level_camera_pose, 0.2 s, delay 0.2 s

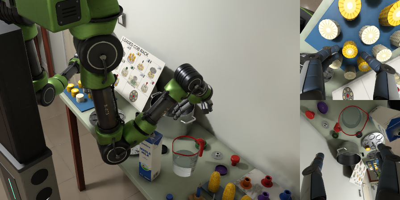R 191 735 982, -9 94 34, -96 1 -28, 126, tips 0 -75 145, 12 74 147, -12 74 147. L -304 977 1500, 0 100 0, 18 0 98, 51, tips 0 35 145, 12 -33 147, -12 -34 147. Base. Camera 1902, 2 57 82, 100 -3 0
R548684495491594534404501472126t500500500i500500500m500500500 L424744625500600500518500598051t500500500i500500500m500500500 B500500500

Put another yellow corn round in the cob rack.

Rt500499500 L424750625501600500518500598036t500492501i500508500m500508500
